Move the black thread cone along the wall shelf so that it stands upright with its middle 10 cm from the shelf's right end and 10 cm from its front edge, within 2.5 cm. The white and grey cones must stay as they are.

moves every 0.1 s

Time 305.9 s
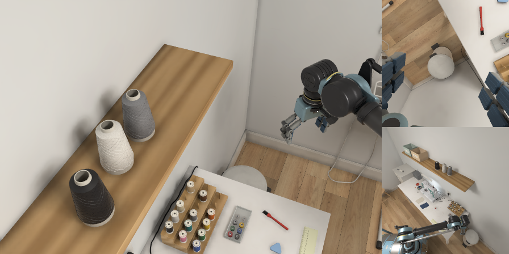C548 R584741454500600500406500465120

R500499499
R496495494501496501500
R491489487502490502500
R484480478504483503500
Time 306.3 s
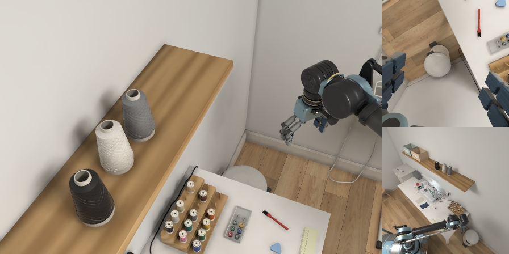C548 R582739451498600501410499456120

R478474471506477504500
R473468464508472504500
R472465461509468504500
R472464460511467505500
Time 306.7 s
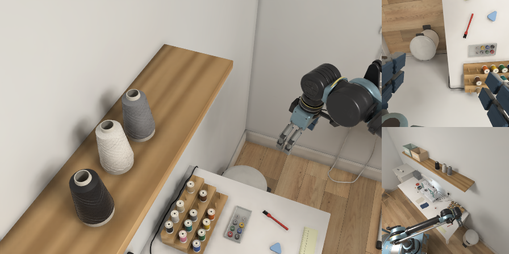C548 R571726436490599510436502423120

R472464460512467505500
R473464460513468505500
R473464460514468504500
R475464460516468504500
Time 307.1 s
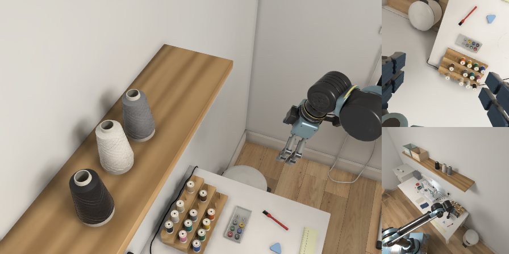C548 R560711420477595522477516404120

R474464460517469503500
R475464460518470503500
R475465461519470502500
R476465461520470502500
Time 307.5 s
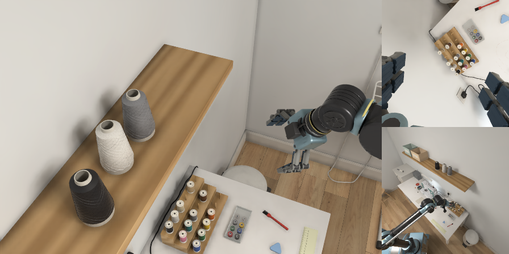C548 R550697404463587533519541411120

R475465462521471501500
R476465461522472501500
R475465461522473501500
R476465461523474500500
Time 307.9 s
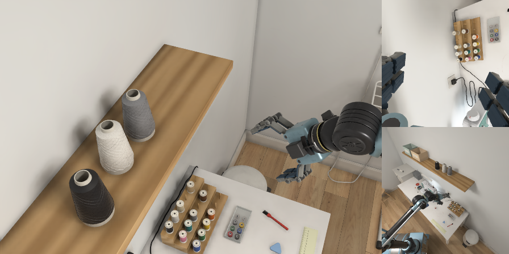C548 R540683389448575540549565442120

R475465461525475499500
R475465460526475499500
R474466461526476499462
R474466461527478498500
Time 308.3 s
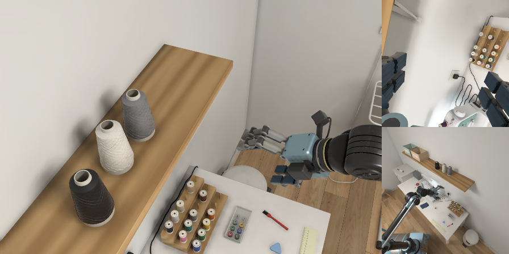C548 R530668373434560545563577489112

R473466460528479498500
R472466460529479497500
R472466460530480497500
R470466460530481497500
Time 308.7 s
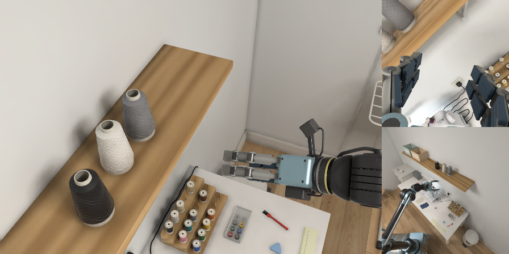C548 R519654357423544546562568539082

R469466459531483497500
R467467460532484496500
R466467459532485495500
R463468461532486495500
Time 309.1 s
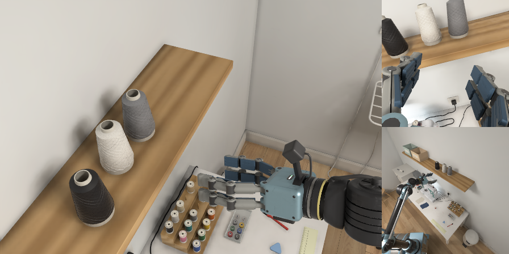C548 R506640341415529545553537576082

R460469461533487495500
R457471463530489497500
R454472464524492499500
R453478469515495500500
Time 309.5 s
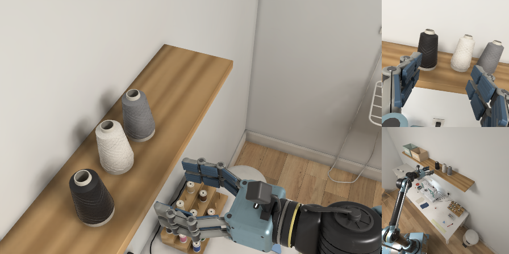C548 R489629327410516542542502591082

R456483475
R463489483
R472494489
R483497495
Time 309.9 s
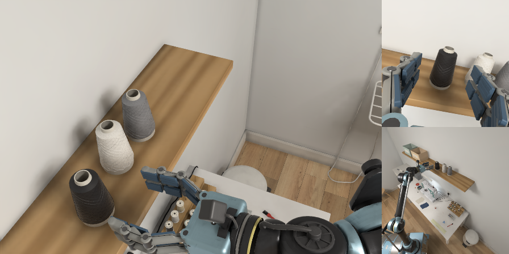C548 R475625320410515541541500591082

R492498497
R498499498
hold
hold
